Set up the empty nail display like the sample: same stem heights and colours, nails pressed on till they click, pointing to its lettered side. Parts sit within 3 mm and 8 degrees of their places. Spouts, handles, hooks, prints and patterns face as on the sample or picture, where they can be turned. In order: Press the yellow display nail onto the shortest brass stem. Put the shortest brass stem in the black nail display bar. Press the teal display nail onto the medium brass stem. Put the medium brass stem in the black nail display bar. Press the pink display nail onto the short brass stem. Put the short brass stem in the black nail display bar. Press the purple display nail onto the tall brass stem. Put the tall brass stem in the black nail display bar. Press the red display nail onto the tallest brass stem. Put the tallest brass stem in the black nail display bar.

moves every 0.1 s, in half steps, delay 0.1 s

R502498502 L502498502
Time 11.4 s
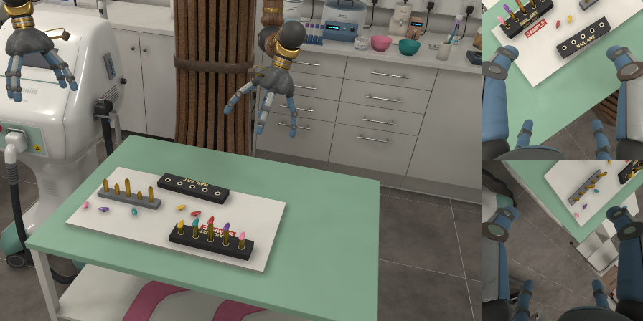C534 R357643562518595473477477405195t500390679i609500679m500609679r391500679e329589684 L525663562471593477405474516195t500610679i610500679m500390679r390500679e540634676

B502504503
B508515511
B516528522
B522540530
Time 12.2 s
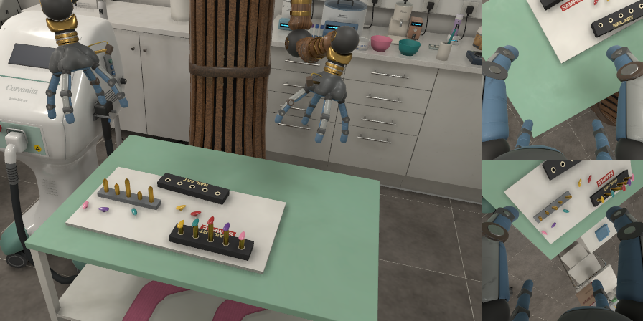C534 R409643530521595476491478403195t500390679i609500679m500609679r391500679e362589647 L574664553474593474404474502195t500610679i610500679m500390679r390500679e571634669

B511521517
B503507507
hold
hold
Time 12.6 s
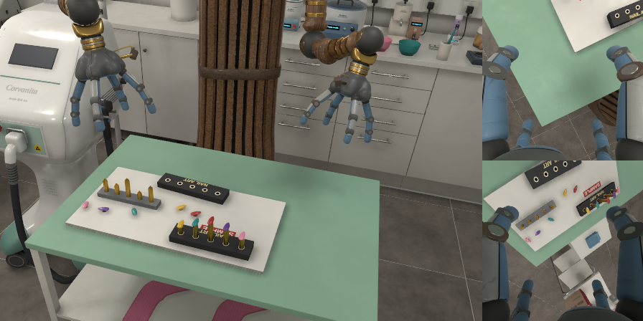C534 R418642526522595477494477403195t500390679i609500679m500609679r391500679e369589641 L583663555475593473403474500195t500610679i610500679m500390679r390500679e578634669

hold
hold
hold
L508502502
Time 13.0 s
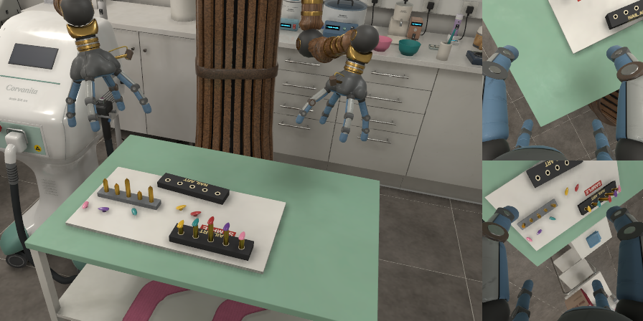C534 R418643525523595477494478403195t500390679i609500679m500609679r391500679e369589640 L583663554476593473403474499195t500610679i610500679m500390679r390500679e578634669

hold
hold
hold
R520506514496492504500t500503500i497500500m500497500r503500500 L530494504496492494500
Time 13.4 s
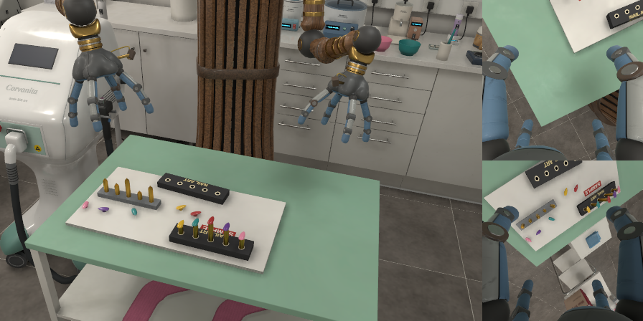C534 R417643526523595477494477403195t500390679i609500679m500609679r391500679e369589641 L583663554476593473403475499195t500610679i610500679m500390679r390500679e578634669

R544516526492482508500t500509500i491500500m500491500r509500500 L566492505492484486500
R560522539490476510500t500512500i488500500m500488500r512500500 L592488509490478482500
R566522545488472512500t500510500i489500500m500489500r511500500 L602486511486474478500
R568526545488470514500t500507500i489500500m500489500r511500500e504512518 L606484511484474478500
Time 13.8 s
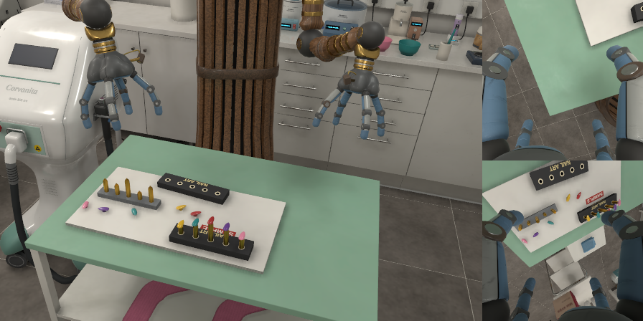C534 R429647532520594473512470405175t500403679i597500679m500597679r403500679e371593646 L601661555492593463402486486195t500610679i610500679m500390679r390500679e577635673

R566526545488470514500t500505500i489500500m500489500r511500500e502508512 L606484511482474478500
R566526545488470514500t500505500i489500500m500489500r511500500e504510510 L604486509482474478500
R566528545490470514500t500506500i489500500m500489500r511500500e506510508 L602488509480474478500
R566528545490470514500t500508500i489500500m500489500r511500500e506508502 L590488509482478482500
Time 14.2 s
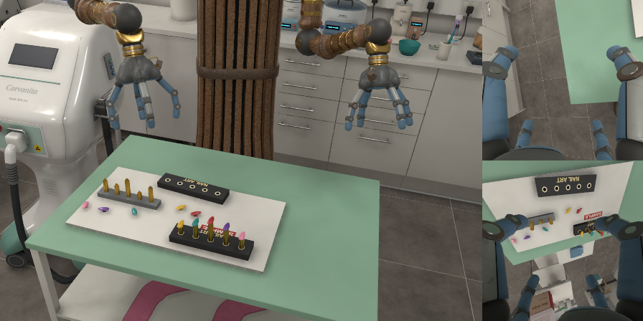C534 R443654542516593469537465414154t500410679i584500679m500584679r416500679e371595649 L624657556515587452405499468195t500610679i610500679m500390679r390500679e577635679

R568526545490472514500t500508500i489500500m500489500r511500500e506506498 L570492509486482486500
R568526545490472514500t500509500i489500500m500489500r511500500 L540494504490490492500
R568526545490470516500t500509500i489500500m500489500r512500500
R568528545490470516500t500509500i488500500m500488500r512500500
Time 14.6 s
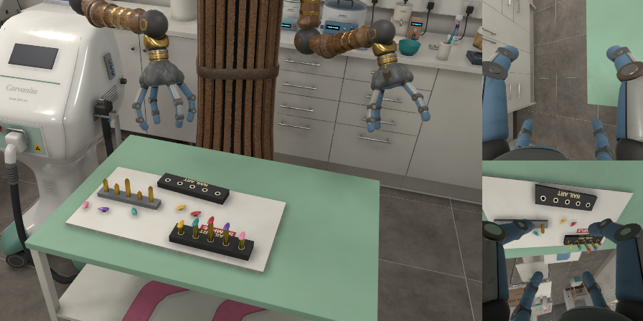C534 R457660551513592464559464428129t500421679i570500679m500570679r430500679e373597649 L634656557524582448408502460195t500610679i610500679m500390679r390500679e576635682

R566528543490472516500t500509500i488500500m500488500r512500500
R566528545490472516500t500509500i488500500m500488500r512500500
R564526545492472516500t500511500i487500500m500487500r512500500
R558522539494476514500t500512500i487500500m500487500r513500500
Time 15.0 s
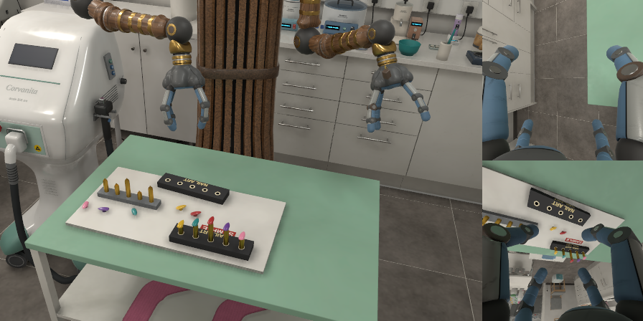C534 R471666560510591460577467446103t500433679i556500679m500556679r444500679e376598644 L634656557524582448408502460195t500610679i610500679m500390679r390500679e576635682

R546516530494482512500t500512500i487500500m500487500r513500500
R524508518496490506500t500513500i487500500m500487500r513500500
Rt500513499i487500499m500487499r513500499
R500500502t500513499i487500499m500487499r513500499
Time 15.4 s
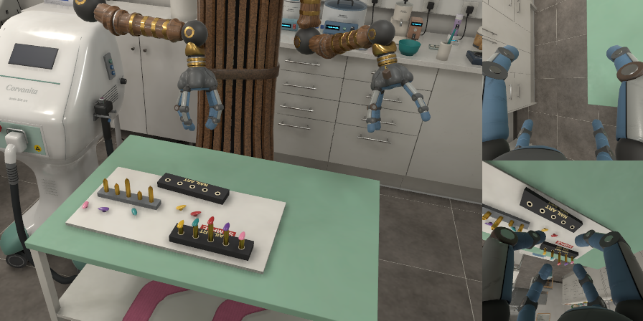C534 R477669564509590458583470454070t500450679i540500679m500540679r460500679e378599641 L634656557524582448408502460195t500610679i610500679m500390679r390500679e576635682

Rt500513500i487500500m500487500r513500500
R500498502t500512500i489500500m500489500r511500500
Rt500512500i495500500m500495500r505500500
Rt500512500i496500500m500496500r504500500 L504500504
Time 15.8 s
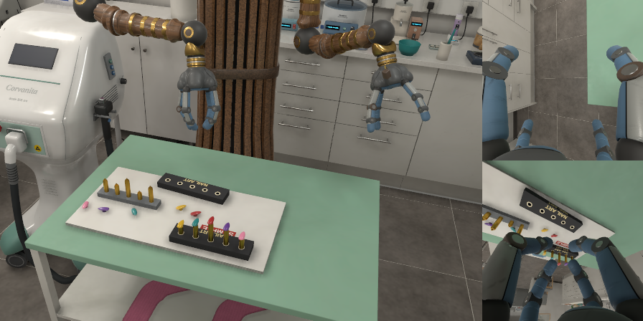C534 R477669564509590458583470453042t500466679i527500679m500527679r473500679e378599641 L634656557524582448408502460195t500610679i610500679m500390679r390500679e576635682

R502496502t500503498i493500497m500493497r507500497
Rt500512493i477500488m500477488r523500488
R502498504t500503500i501500500m500501500r499500500
Rt500509497i491500495m500491495r509500495
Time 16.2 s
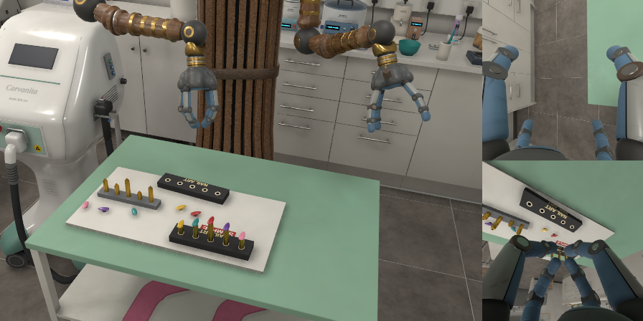C534 R477668564509590458583470453017t500477675i513500673m500514673r487500673e378599641 L634656557524582448408502460195t500610679i610500679m500390679r390500679e576635682

Rt500515492i481500488m500481488r518500488
R500498502t500497503i508500504m500508504r492500504 L502496502
Rt500495504i506501504m500505504r494501504e500506492 Le504510492
Rt500491506i515501507m500514507r485501507e498512490 Le504518490
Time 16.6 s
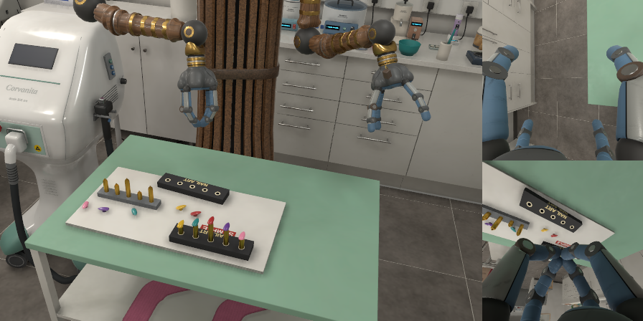C534 R477668564509590458583470453019t500478677i517500675m500517675r483500675e378600640 L635656557524582448408502460195t500610679i610500679m500390679r390500679e576636682

Re500516492 L500500502e504520490
Ri507500503 L502498502e502512492
hold
hold
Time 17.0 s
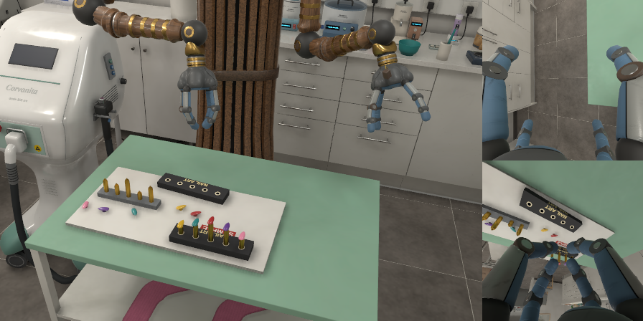C534 R477668564509590458583470453030t500475679i525500679m500525679r475500678e378602640 L635656557524582448408502460195t500610679i610500679m500390679r390500679e576639681

hold
hold
R498510492504506498500t500499500i501500500m500502500r499500501 L500500502
R494522482508514494500
R492532472512524492500m500501500
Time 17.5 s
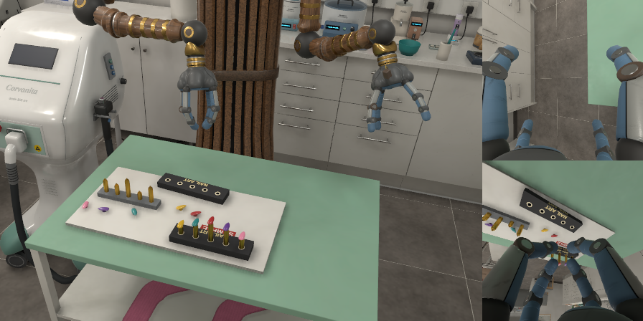C534 R477670562509591459581470450032t500474679i526500679m500526679r474500679e379603640 L635656557524582448408502460195t500610679i610500679m500390679r390500679e576639681

R488540464514530492500
R488544462514532492500
R488542462514532490500
R488542462514532492500
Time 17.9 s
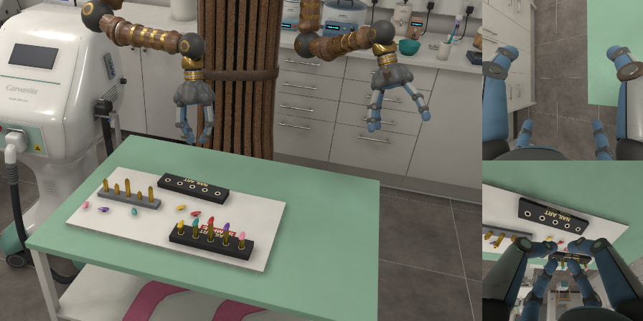C534 R474679554507595468566472430033t500474679i526500679m500526679r474500679e388610640 L635656557524582448408502460195t500610679i610500679m500390679r390500679e576639681

R486542462514532494500
R488542462512532494500
R488542462512534494500
R486544462512534496500
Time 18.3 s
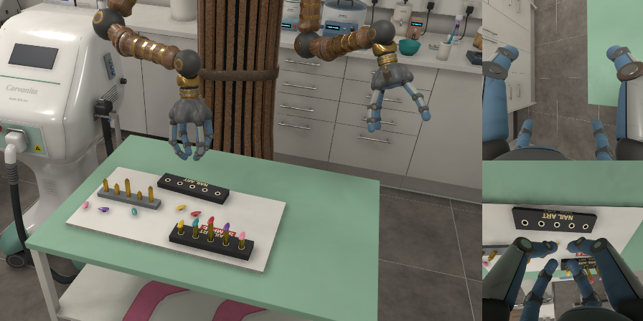C534 R471689546505597478545478413033t500474679i526500679m500526679r474500679e397616637 L635656557524582448408502460195t500610679i610500679m500390679r390500679e576639681

R486544462512534496500
R488542462512534498500
R488542462512534498500
R488542462510534498500
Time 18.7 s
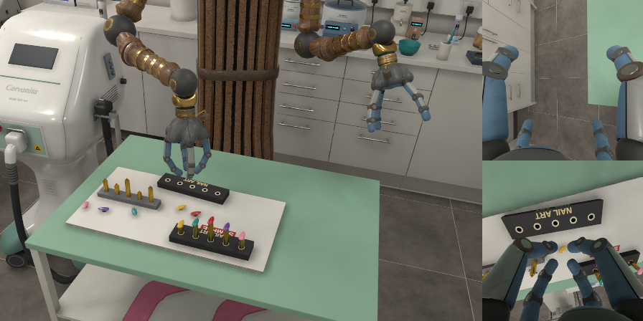C534 R468699537503599488520487403033t500474679i526500679m500526679r474500679e407618629 L635656557524582448408502460195t500610679i610500679m500390679r390500679e576639681

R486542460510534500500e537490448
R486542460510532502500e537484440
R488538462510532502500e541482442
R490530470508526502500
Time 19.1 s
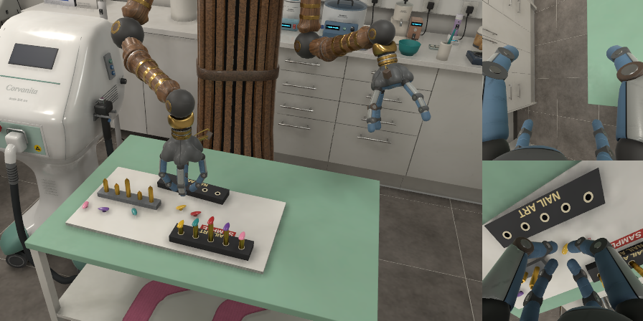C534 R465710528501600497494497400033t500474679i526500679m500526679r474500679e416615618 L635656557524582448408502460195t500610679i610500679m500390679r390500679e576639681

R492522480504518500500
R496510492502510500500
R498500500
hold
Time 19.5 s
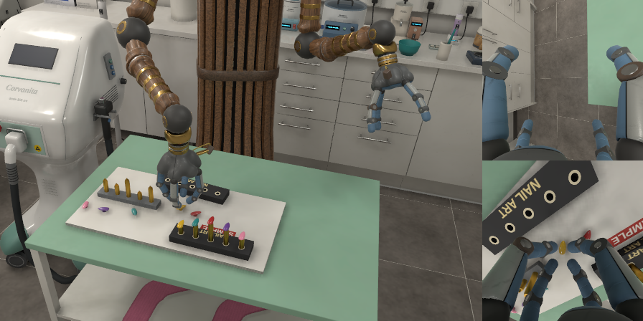C534 R464714524500600501482501402033t500474679i526500679m500526679r474500679e419614614 L635656557524582448408502460195t500610679i610500679m500390679r390500679e576639681

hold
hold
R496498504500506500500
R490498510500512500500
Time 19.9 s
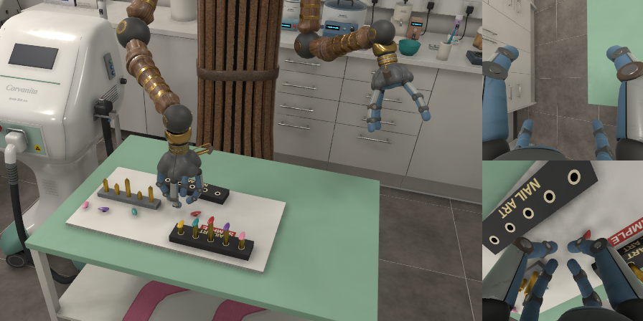C534 R464714524500600501482501402033t500474679i526500679m500526679r474500679e419614614 L635656557524582448408502460195t500610679i610500679m500390679r390500679e576639681

R486498516498516500500
R484496520498520500500
R484496516500518500500
R490498510500512500500
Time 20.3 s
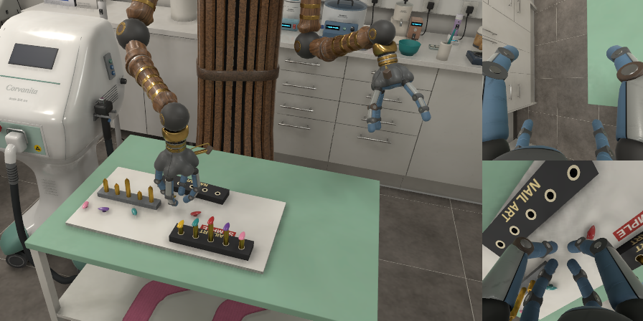C534 R461713527500600500469500405033t500474679i526500679m500526679r474500679e417617619 L635656557524582448408502460195t500610679i610500679m500390679r390500679e576639681

R496500508
hold
hold
hold
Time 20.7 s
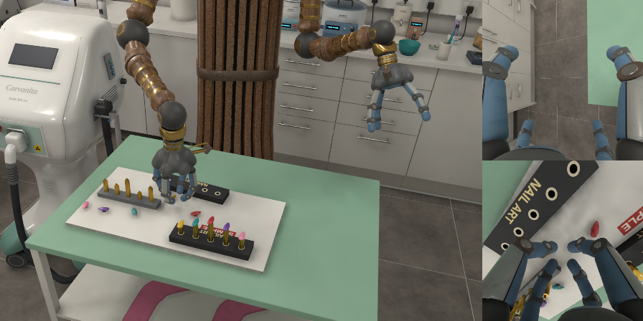C534 R460714528500600500466500406033t500474679i526500679m500526679r474500679e417617620 L635656557524582448408502460195t500610679i610500679m500390679r390500679e576639681

R500492502500492500500t500501500i499500500m500499500r501500500
R498486504500484500500
R496484506500476500500
R496486508500468500500e482486492
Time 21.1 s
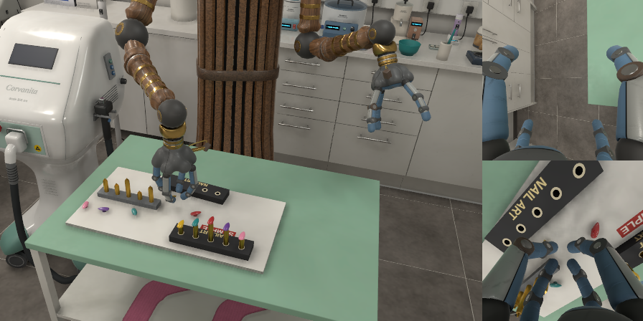C534 R459711529500600500476500403031t500475679i525500679m500526679r474500679e416617621 L635656557524582448408502460195t500610679i610500679m500390679r390500679e576639681

R498486508500464500500
R498486506500464500500
R496488506500464500500
R498490508500464500500
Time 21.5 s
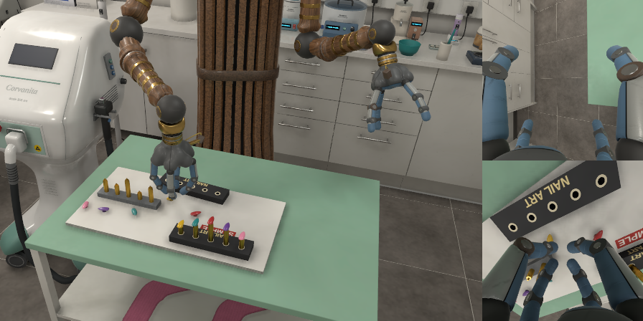C534 R459709530500600500504500400031t500475679i525500679m500525679r474500679e411614620 L635656557524582448408502460195t500610679i610500679m500390679r390500679e576639681

R498490508500464500500
R496490508502464500500
R496488506502464500500e484482486
R498490508500464500500e482482488
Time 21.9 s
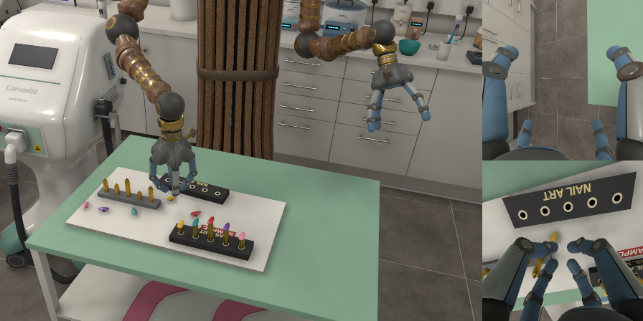C534 R458707531500600500532500405031t500475679i525500679m500525679r474500679e408612619 L635656557524582448408502460195t500610679i610500679m500390679r390500679e576639681

R498490508500464500500
R498490508500466500500
R498490508500466500500
R496488506500464500500
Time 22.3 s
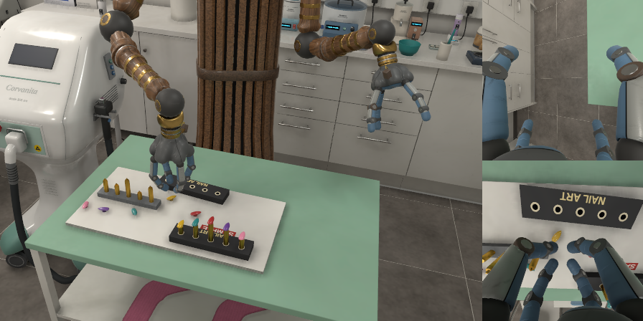C534 R458705532499600499556500417031t500475679i525500679m500525679r474500679e404609619 L635656557524582448408502460195t500610679i610500679m500390679r390500679e576639681

R496490506502464500500
R498490508502464498500
R498490508500464500500
R496490508500464500500e484480488
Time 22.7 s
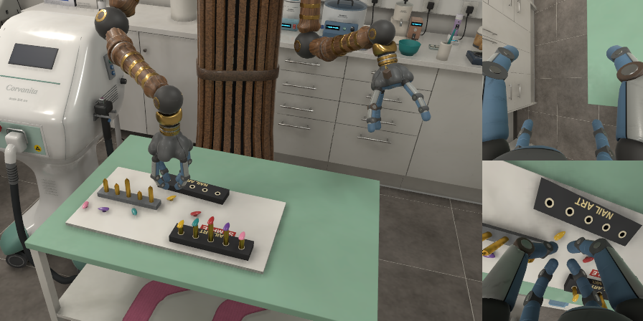C534 R457703533500600500577500436031t500475679i525500679m500525679r474500679e401607618 L635656557524582448408502460195t500610679i610500679m500390679r390500679e576639681

R496492508500464500500e486480486
R496490506500464500500e488482488
R500492508500466500500e490484488
R498490506500466500500
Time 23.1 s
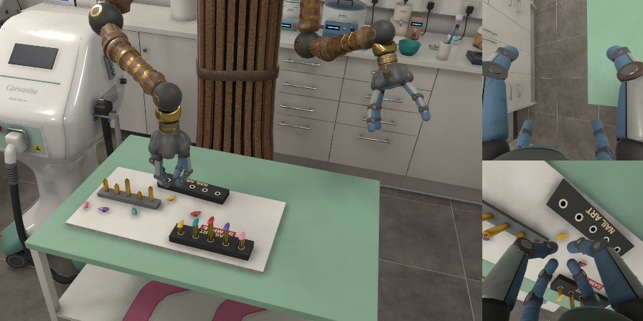C534 R456702535500600500591500459031t500475679i525500679m500525679r475500679e397603616 L634656557524582448408502460195t500610679i610500679m500390679r390500679e576639681

R498490508500464500500
R498490508500464500500
R496492508502464500500
R496492508502466500500
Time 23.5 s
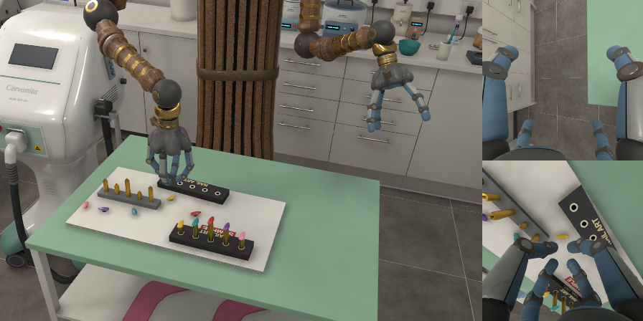C534 R455700536500600500599500486031t500475679i525500679m500525679r475500679e394599614 L634656557524582448408502460195t500610679i610500679m500390679r390500679e576639681

R498492506500472500500
R498494504500480500500
R500496504500490500500
hold
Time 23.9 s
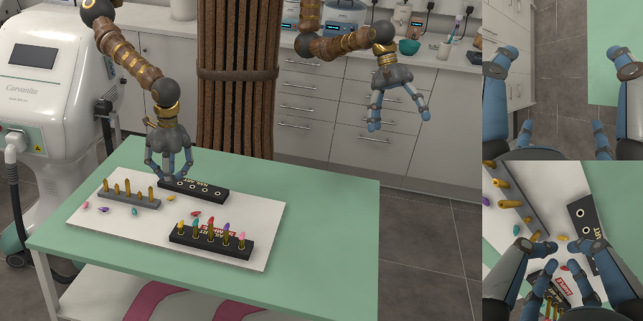C534 R455699536499600500600501502031t500475679i525500679m500525679r475500679e392597614 L634656557524582448408502460195t500610679i610500679m500390679r390500679e576639681

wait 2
Rt500505500i495500500m500495500r506500500
hold
Rt500505500i494500500m500495500r506500500
Rt500501499i498500499m500499499r502500499
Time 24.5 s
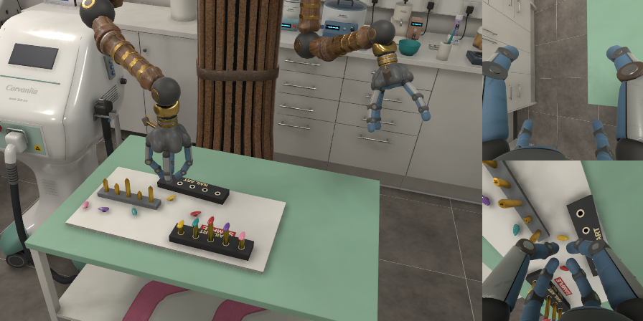C534 R455699536500600500600500502023t500479679i521500679m500522679r479500679e392597614 L634656557524582448408502460195t500610679i610500679m500390679r390500679e576639681

Rt500509496i487500494m500487494r513500493
Rt500502500i498500500m500498500r502500500
Rt500505498i491500496m500491496r509500496
Rt500513492i480500488m500481488r520500488
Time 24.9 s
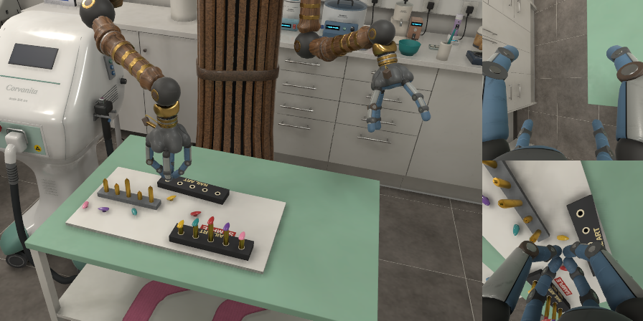C534 R455699536500600500600500502011t500484677i514500677m500515677r486500677e392597614 L634656557524582448408502460195t500610679i610500679m500390679r390500679e576639681

Rt500501500i499500500m500499500r501500500
Rt500500501i500501500m500499500r501501500
Rt500498502i503501502m500503502r497501502
Rt500497502i506500503m500505503r494501503
Rm500504503
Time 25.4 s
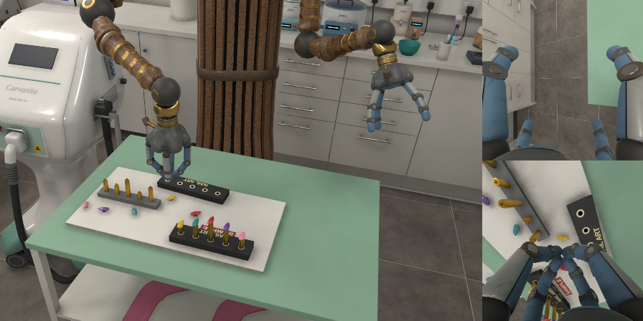C534 R455699536500600500600500502010t500485678i513500677m500515677r487500677e392597614 L634656557524582448408502460195t500610679i610500679m500390679r390500679e576639681

Ri504500502r496500502
hold
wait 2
R502534502500506498500
R502568502500512498500e532526500
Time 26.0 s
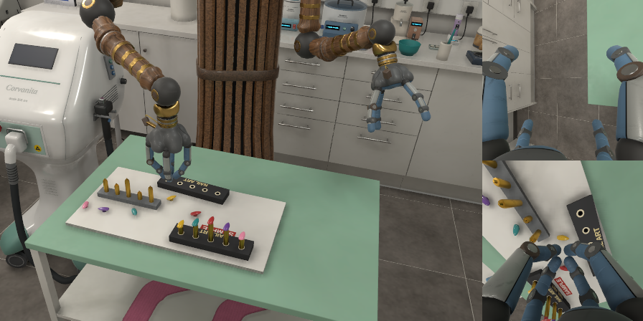C534 R455700536500600500600500501015t500483679i517500679m500517679r483500679e393598614 L634656557524582448408502460195t500610679i610500679m500390679r390500679e576639681

R502582502500516500500e540530498
R500576500498516500500e540528500
R502552502e528522500
R500522504
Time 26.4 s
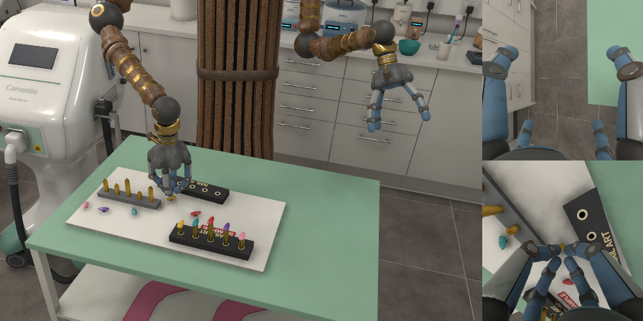C534 R455717536501600501600499490015t500483679i517500679m500517679r483500679e401604614 L635656557524582448408502460195t500610679i610500679m500390679r390500679e576639681

R500508504
hold
hold
hold
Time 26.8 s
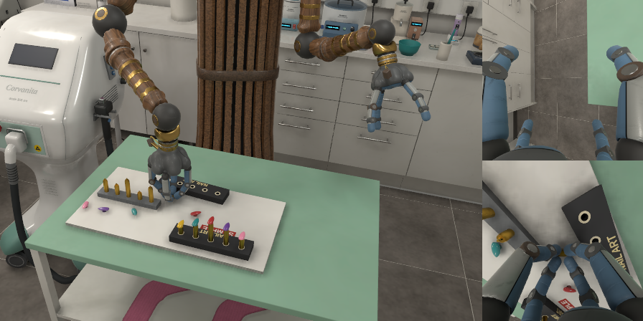C534 R455719536501600500600499490015t500483679i517500679m500517679r483500679e401605615 L634656557524582448408502460195t500610679i610500679m500390679r390500679e576639681

R506500494
R512500488
R514498486
R514498488
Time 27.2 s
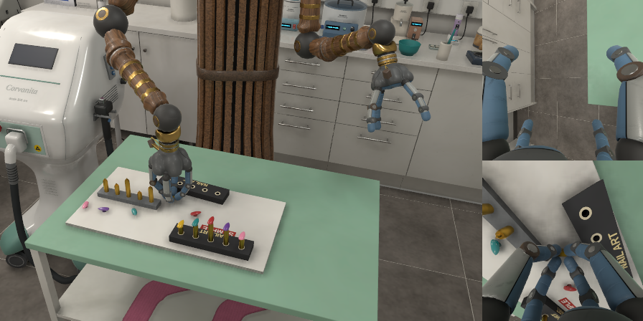C534 R457719534501600500600499490015t500483679i517500679m500517679r483500679e403604612 L634656557524582448408502460195t500610679i610500679m500390679r390500679e576639681

R508498492
hold
hold
hold
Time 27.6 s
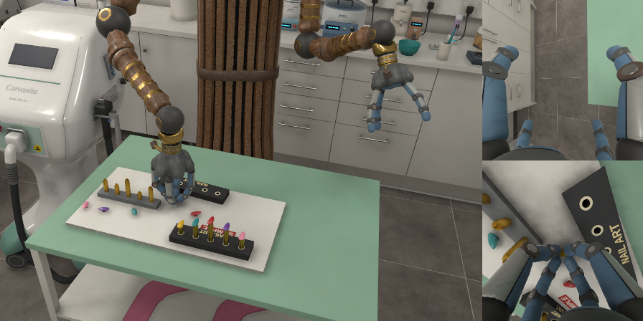C534 R458719533501600500600499490015t500483679i517500679m500517679r483500679e405604611 L635656557524582448408502460195t500610679i610500679m500390679r390500679e576639681

R500478504t500495500i505500500m500505500r494500500
R498454504t500490499i508500500m500508500r492500500
R498430502t500493500
R498420504e470472494
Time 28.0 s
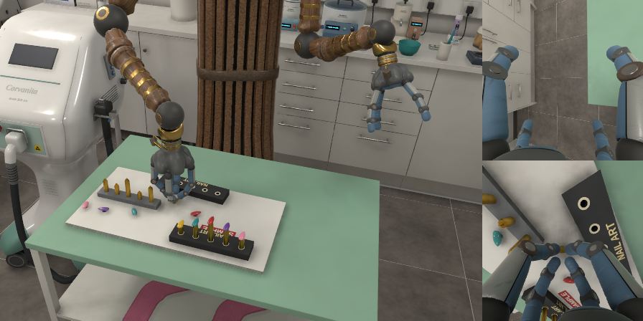C534 R458713533500600499600500490027t500476678i522500679m500522679r478500679e400602612 L635656557524582448408502460195t500610679i610500679m500390679r390500679e576639681

R500430504r498500500
R498448502
R500472502
R500490502
